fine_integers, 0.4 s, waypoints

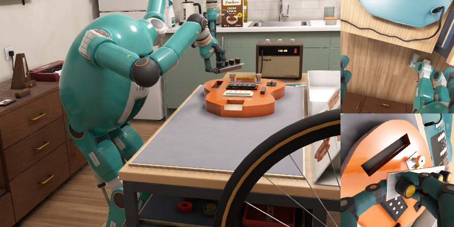R 468 17 993, 13 60 -79, 23 75 61, 18, tips 0 -17 145, 12 17 145, -12 18 145. L 291 452 1044, 0 0 -100, 35 -94 0, 126, tips 0 75 145, 12 -74 147, -12 -74 147. Base. Camera 1022 -1589 1324, -41 86 -29, 91 42 -4
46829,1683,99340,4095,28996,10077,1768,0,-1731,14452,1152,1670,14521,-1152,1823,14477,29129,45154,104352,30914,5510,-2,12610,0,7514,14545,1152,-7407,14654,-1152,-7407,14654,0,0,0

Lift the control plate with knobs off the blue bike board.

46586,1740,99605,4013,28840,10108,310,0,-422,13915,1152,670,14221,-1152,617,14050,28834,45230,104314,30906,5471,33,12610,0,7513,14545,1151,-7407,14654,-1152,-7407,14654,1420,-506,2
